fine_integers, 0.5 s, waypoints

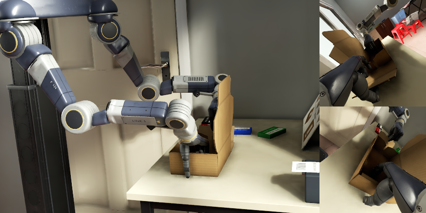R 524 15 15, 1 3 -100, -15 99 3, 72, tips 15 3 124, 23 91 125, 6 90 125, -10 40 66, -21 39 60. L 472 306 50, 11 -38 -92, -26 88 -39, 35, tips 15 -13 111, 15 -81 112, 6 -44 74, -10 -40 66, -21 -39 60. Base. Camera 1125 -1115 498, -52 83 -21, 85 51 -7
52400,1492,1545,-2393,31175,517,7244,1538,296,12426,2337,9101,12508,621,8980,12482,-1012,3977,6633,-2112,3915,5969,47159,30591,4954,-4264,29918,-6097,3470,1469,-1278,11141,1527,-8119,11194,623,-4377,7398,-980,-4021,6600,-2145,-3913,5974,0,0,0

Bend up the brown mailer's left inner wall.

52243,1334,130,-2352,31359,83,8230,1464,279,12423,2339,9083,12509,521,11080,12481,-1050,4030,6600,-2120,3796,5964,47272,30613,4853,-4275,29938,-6097,172,2469,-4508,11004,2146,-7239,11586,640,-4340,7398,-987,-4038,6600,-2107,-3879,5937,-4,22,6
